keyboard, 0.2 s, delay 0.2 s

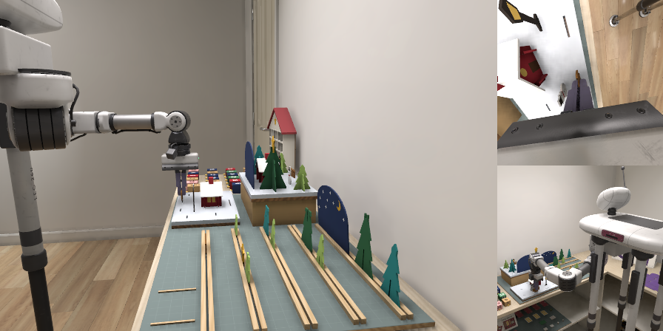R -218 271 1068, 0 100 -1, -99 0 -13, 2. Base. Camera 334, 0 17 98, 100 1 0

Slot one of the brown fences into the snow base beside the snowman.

> f3 x2
